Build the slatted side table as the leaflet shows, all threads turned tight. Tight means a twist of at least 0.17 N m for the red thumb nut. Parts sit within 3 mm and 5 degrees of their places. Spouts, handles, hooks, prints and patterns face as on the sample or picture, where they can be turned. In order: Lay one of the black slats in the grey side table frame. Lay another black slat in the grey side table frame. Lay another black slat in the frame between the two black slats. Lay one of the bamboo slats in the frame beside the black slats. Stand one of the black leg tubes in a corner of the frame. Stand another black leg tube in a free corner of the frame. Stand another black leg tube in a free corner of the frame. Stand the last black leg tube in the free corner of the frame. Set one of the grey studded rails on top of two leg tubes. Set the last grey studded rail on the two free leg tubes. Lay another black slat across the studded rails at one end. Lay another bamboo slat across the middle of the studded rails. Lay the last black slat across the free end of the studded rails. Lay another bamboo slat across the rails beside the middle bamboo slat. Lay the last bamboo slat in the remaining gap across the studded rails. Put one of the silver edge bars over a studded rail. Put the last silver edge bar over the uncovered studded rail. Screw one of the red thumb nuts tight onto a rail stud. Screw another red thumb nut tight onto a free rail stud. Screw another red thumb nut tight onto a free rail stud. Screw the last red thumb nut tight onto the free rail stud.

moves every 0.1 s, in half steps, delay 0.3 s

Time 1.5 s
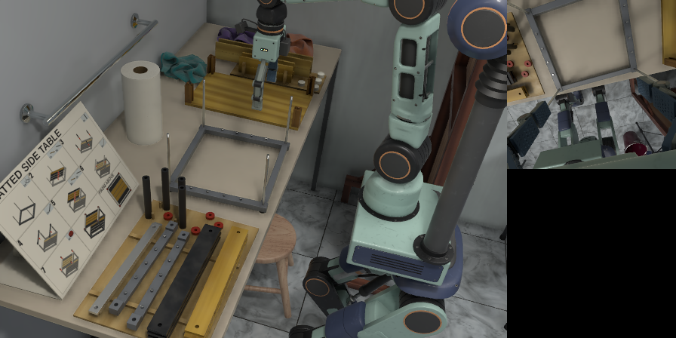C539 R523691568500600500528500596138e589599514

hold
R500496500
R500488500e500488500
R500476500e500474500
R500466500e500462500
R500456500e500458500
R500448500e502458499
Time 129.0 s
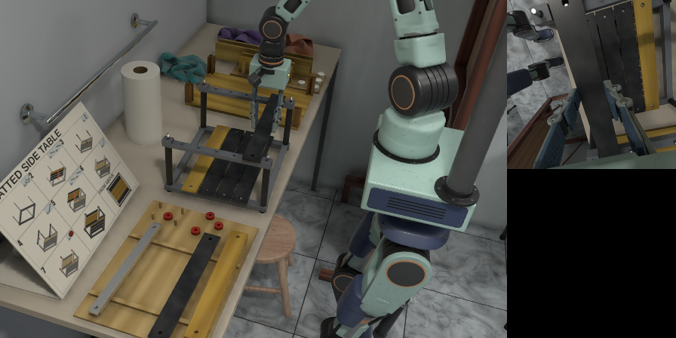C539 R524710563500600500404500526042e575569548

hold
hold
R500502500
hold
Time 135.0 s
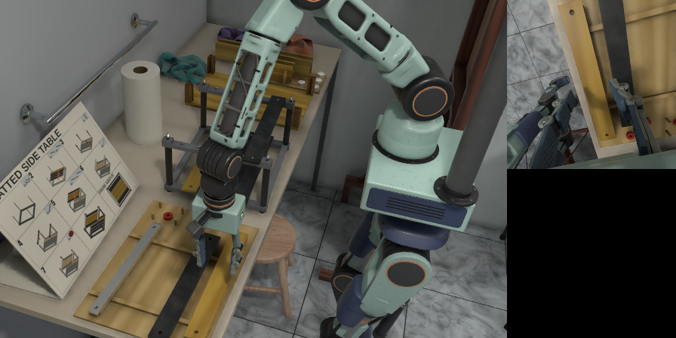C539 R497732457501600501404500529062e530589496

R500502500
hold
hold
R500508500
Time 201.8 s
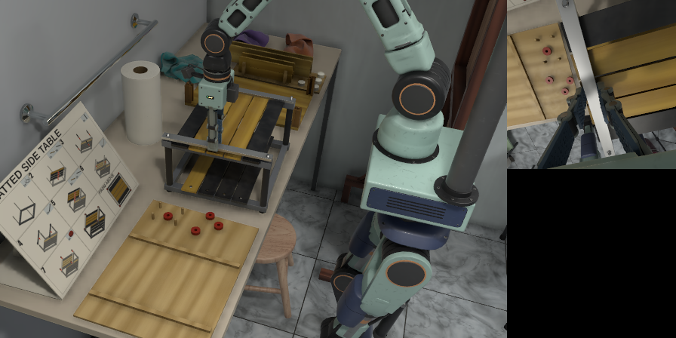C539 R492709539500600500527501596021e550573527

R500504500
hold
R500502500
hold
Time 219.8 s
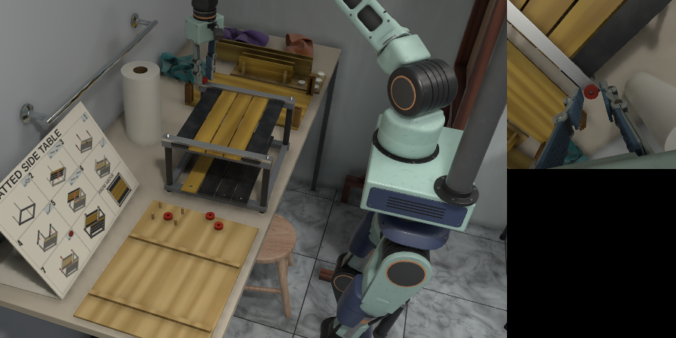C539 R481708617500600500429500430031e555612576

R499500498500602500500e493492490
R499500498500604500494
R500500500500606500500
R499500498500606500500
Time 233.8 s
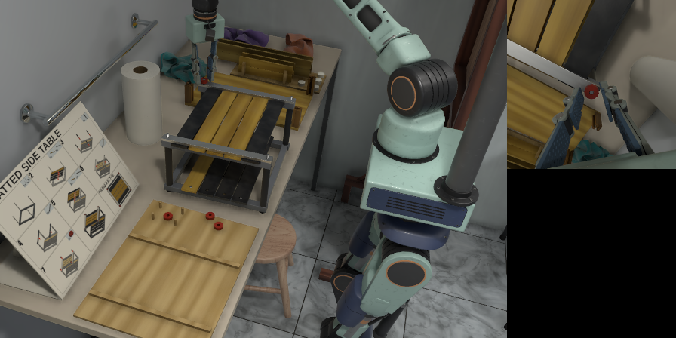C539 R481708617500600501417500444031e554611575

hold
R500500500500502500488
R500500500500514500500
R500500500500530500500
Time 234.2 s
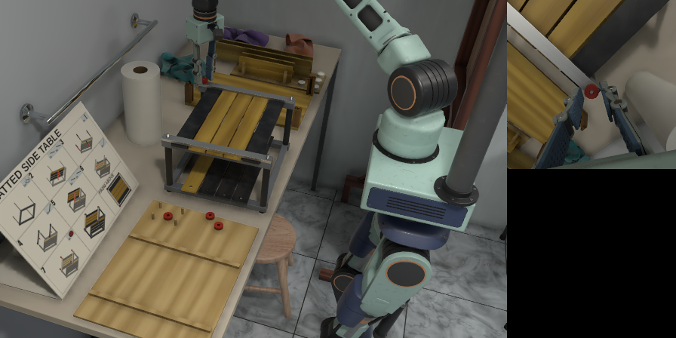C539 R481708617500600501428500430031e555612576

R499500498500558500500
R500500500500584500500e494494492
R500500500500594500496
R500500500500596500500
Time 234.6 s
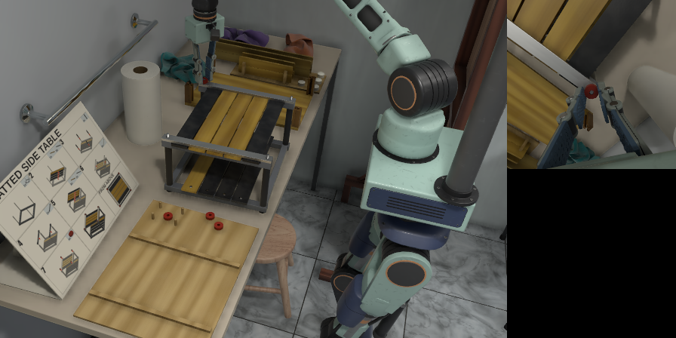C539 R481708617500600501418500443022e554612576

R500500500500596500500
R500500500500596500500
R500500500500594500500
R500500500500596500500
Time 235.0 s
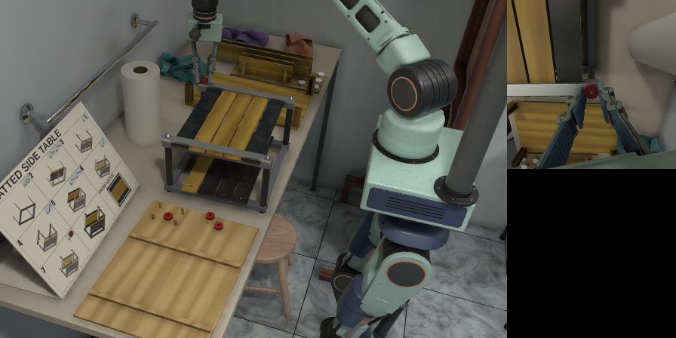C539 R481708618500600501401500511022e552610573

R500502500500598500500
R500502500500596500500
R500502500500596500500
R500502500498598501500e494496492
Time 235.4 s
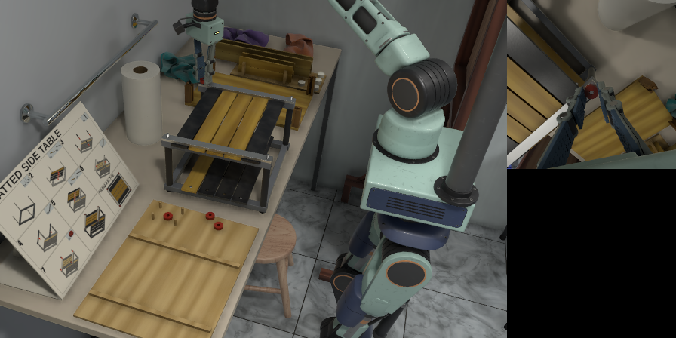C539 R481708618500600501433499574022e550608570

R502502499498600501500
R502502499500602500500
R501502497499600498500
R499502498499594498500
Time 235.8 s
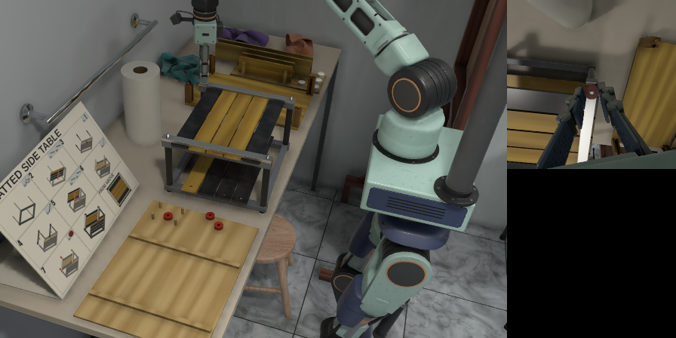C539 R481708618499600500498500600024e547607568

R500502500500558500504
hold
hold
hold
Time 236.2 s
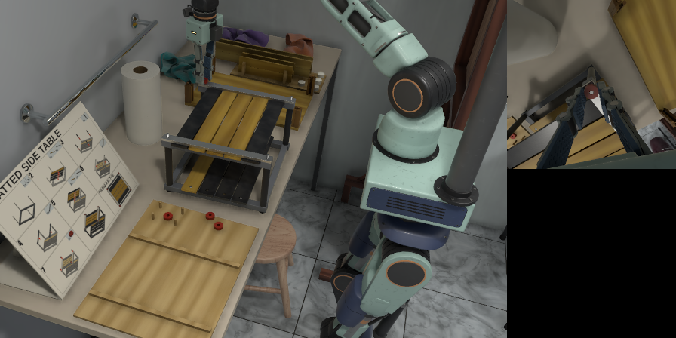C539 R481708618500600501561500579023e544606564

hold
hold
R500502500499504498511
hold
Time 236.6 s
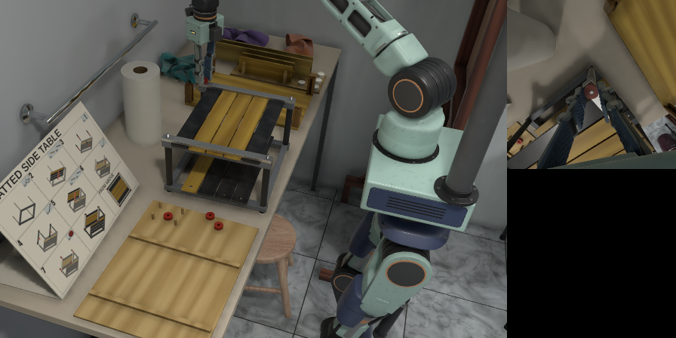C539 R481708618499600501564500577022e544606564

hold
hold
hold
hold
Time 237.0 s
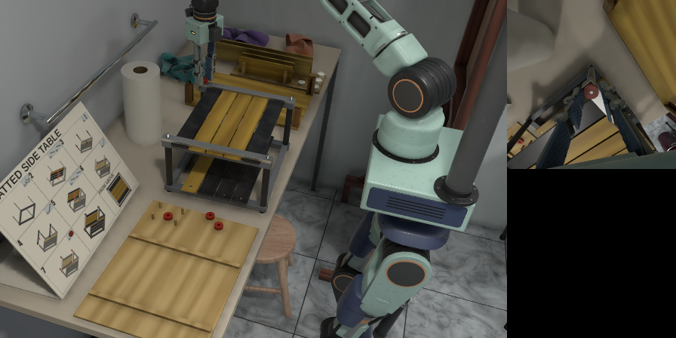C539 R481708618500600500565500576034e544606564

R500490500501500502508
R501478497
R500462491500498500500
R496454480499496498500
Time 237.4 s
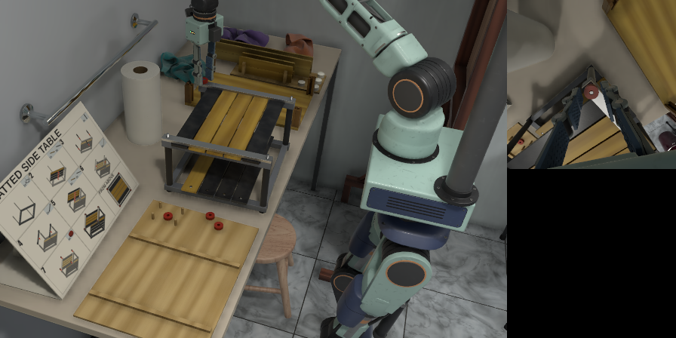C539 R481708618500600501565499576034e544606564

R492466455500490500500
R489486429500486500500
R485496413500484500500
R482502403499480498500
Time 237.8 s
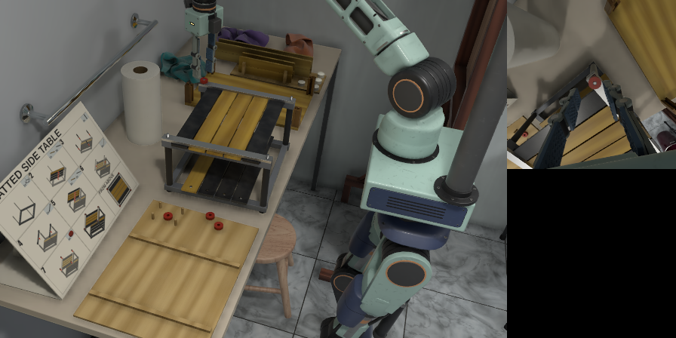C539 R480700614500600501563500578042e545601562

R484504402499480498500
R483504400500480500500e500472466
R482504398498480501500
R483504400497480499500
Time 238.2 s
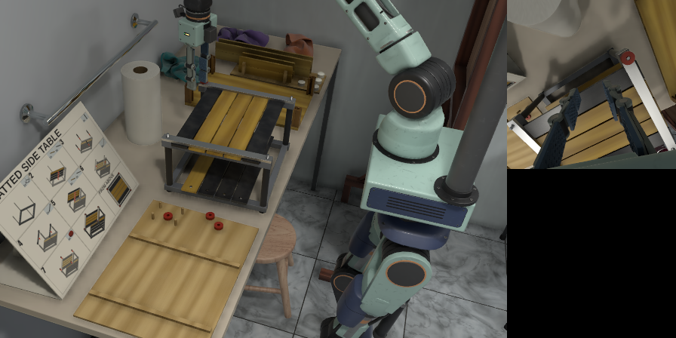C539 R477699594500600501552499586042e545592553

R482504398499480498500
R483504400500480500500
R486504401500480500500
R485504404500480500500
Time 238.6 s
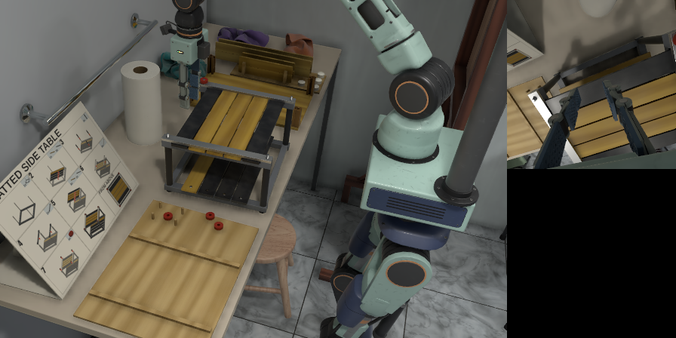C539 R473700572500600500538500592042e545586545

R483506400497480499500
R481506401497480499500
R482512403500480500500
R484522406500482500500
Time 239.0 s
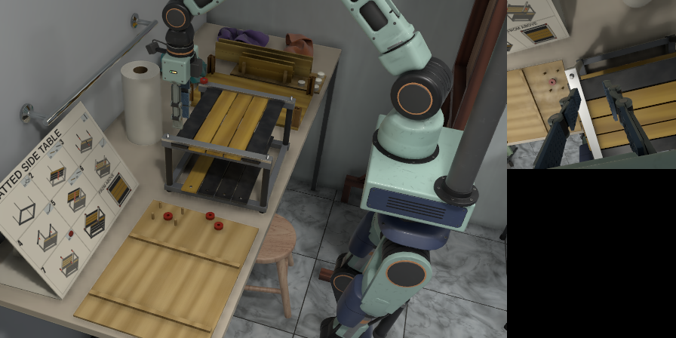C539 R469701550500600501523499597042e542583536

R485542413500484500500
R488562427500486500500
R491580446498488501500
R495590464498492501500
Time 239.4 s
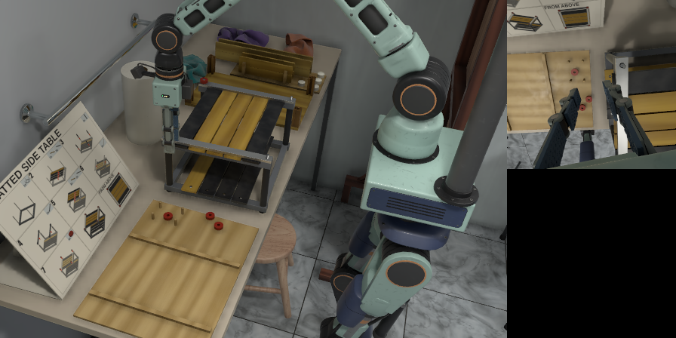C539 R465705529500600501509499600042e538584528

R497596481
R497596490
R499584498
R500568500e477544508
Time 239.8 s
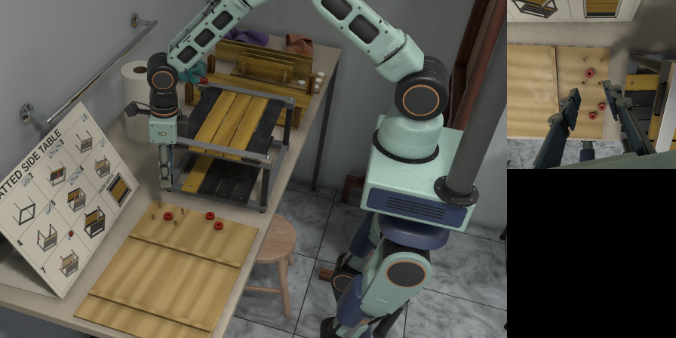C539 R463723518500600500501500600042e529593524

R500546500
R500526500
R500510500
R500502500
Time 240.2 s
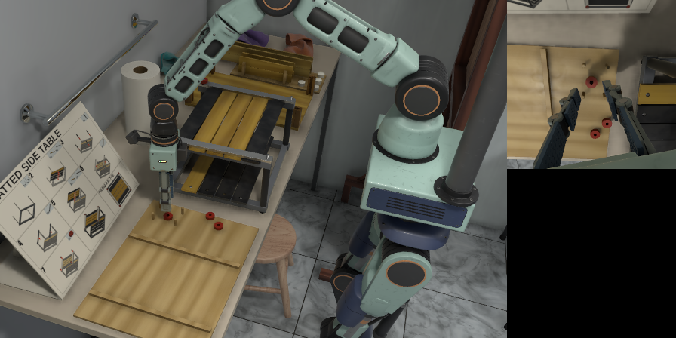C539 R463741517500600500501500600042e522604524

hold
hold
R498508501
R498518501
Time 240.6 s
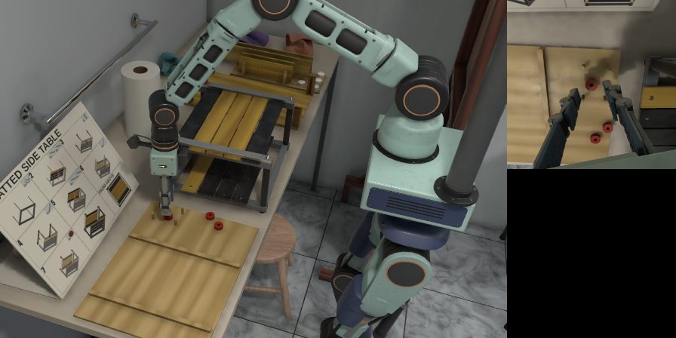C539 R463743517500600500501500600042e521607524

R500530500
R500536500
R500530500
R500522500
